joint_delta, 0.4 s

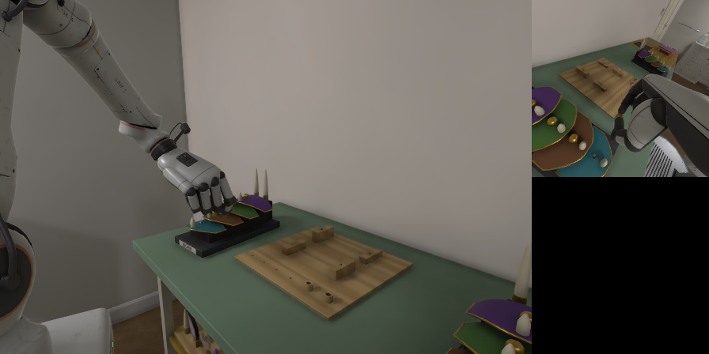R joints -62 14 111 -69 86 124, 439 348 111, 27 10 -96, 49 -87 5, 2, tips 25 49 154, 26 81 156, 9 64 89, -14 61 79, -31 59 72. Torso joints 450. Camera 227 -386 379, 42 88 -22, 90 -44 -1

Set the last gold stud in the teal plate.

R446496513491431485498t502510495i501491496m500500500r500500499l501500500
